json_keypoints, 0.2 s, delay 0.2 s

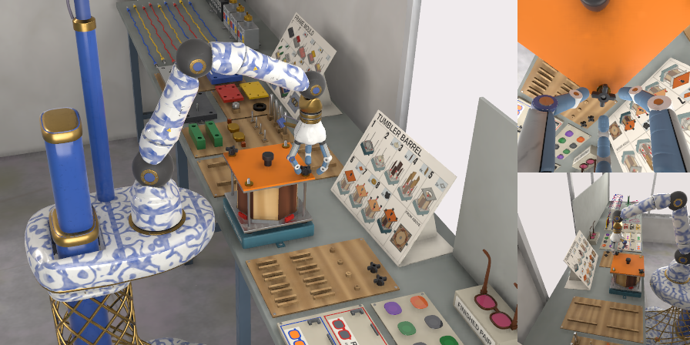R 487 -59 229, 0 0 -100, 98 18 0, 50, tips 0 -33 147, 29 17 147, -29 16 146. Base. Camera -224 -1748 1349, 27 80 -53, 95 -32 0
{"arm": {"points": [486.9, -58.6, 348.8, 452.6, -65.3, 228.7, 521.8, -52.6, 228.8], "thumb": [0.0, -33.0, 146.6], "index": [28.7, 16.6, 146.8], "middle": [-29.1, 16.5, 146.2]}, "base": [0.0, 0.0, 0.000]}

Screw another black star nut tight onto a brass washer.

{"arm": {"points": [498.1, -80.2, 374.6, 464.7, -88.9, 254.5, 532.8, -72.2, 254.8], "thumb": [0.0, -32.9, 146.6], "index": [28.6, 16.4, 146.9], "middle": [-28.4, 17.1, 146.3]}, "base": [-0.2, 0.1, 0.000]}
